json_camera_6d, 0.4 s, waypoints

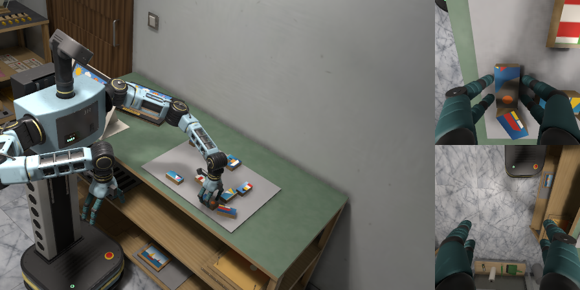R -373 206 1334, -15 79 60, 56 -43 71, 112, tips 19 -66 131, 19 66 131, -19 66 131, -19 -66 131. L -35 241 1795, -15 79 59, 64 -38 67, 44, tips 18 31 131, 19 -30 131, -19 -30 131, -19 31 131. Base. Camera 1301, 15 -79 -59
{"right": {"position": [-0.373, 0.206, 1.334], "rotation": [-0.812, -0.440, 0.382, 0.564, -0.427, 0.707], "gripper": 0.112, "thumb": [0.019, -0.066, 0.131], "index": [0.019, 0.066, 0.131], "middle": [-0.019, 0.066, 0.131], "ring": [-0.019, -0.066, 0.131]}, "left": {"position": [-0.035, 0.241, 1.795], "rotation": [-0.757, -0.479, 0.444, 0.636, -0.384, 0.670], "gripper": 0.044, "thumb": [0.018, 0.031, 0.131], "index": [0.019, -0.030, 0.131], "middle": [-0.019, -0.030, 0.131], "ring": [-0.019, 0.031, 0.131]}, "base": [0.000, 0.000, 0.000]}

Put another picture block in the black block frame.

{"right": {"position": [-0.373, 0.206, 1.334], "rotation": [-0.812, -0.441, 0.382, 0.564, -0.427, 0.707], "gripper": 0.112, "thumb": [0.019, -0.066, 0.131], "index": [0.019, 0.066, 0.131], "middle": [-0.019, 0.066, 0.131], "ring": [-0.019, -0.066, 0.131]}, "left": {"position": [-0.035, 0.242, 1.796], "rotation": [-0.758, -0.478, 0.445, 0.635, -0.384, 0.670], "gripper": 0.036, "thumb": [0.018, 0.025, 0.131], "index": [0.019, -0.025, 0.131], "middle": [-0.019, -0.025, 0.131], "ring": [-0.019, 0.026, 0.131]}, "base": [0.000, 0.000, 0.000]}
